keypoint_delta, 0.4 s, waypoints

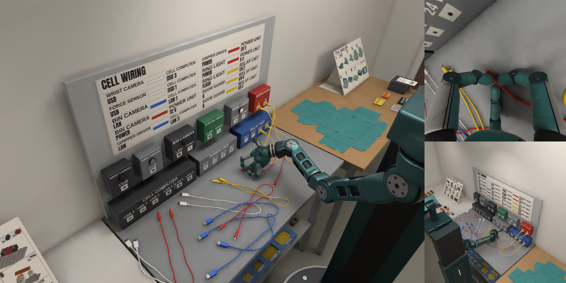R 171 970 1042, -55 83 6, 83 55 -10, 11, tips 0 -13 136, 12 7 136, -12 7 136. Base. Camera 976, 1 61 79, 100 -1 0

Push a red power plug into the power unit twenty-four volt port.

R500503500509505497490493500t500504498i494496497m505497497 B500500500
